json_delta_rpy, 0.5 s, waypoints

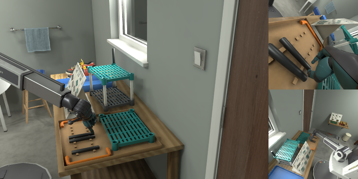R 623 -275 36, 31 3 -95, -11 99 0, 8, tips 14 29 122, 15 66 123, 6 36 87, -9 31 78, -19 32 71. Base. Camera 618 -1507 738, 19 91 -36, 98 -21 -2

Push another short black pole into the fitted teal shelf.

{"arm": {"position": {"x": 0.3, "y": 0.3, "z": -18.3}, "thumb": {"thumb_x": 0.1, "thumb_y": 0.1, "thumb_z": 0.0}, "index": {"index_x": -0.3, "index_y": 0.4, "index_z": 0.2}, "middle": {"middle_x": -0.2, "middle_y": 0.3, "middle_z": 0.3}, "ring": {"ring_x": -0.1, "ring_y": -0.1, "ring_z": 0.1}, "little": {"little_x": 0.4, "little_y": 0.8, "little_z": -0.2}}}
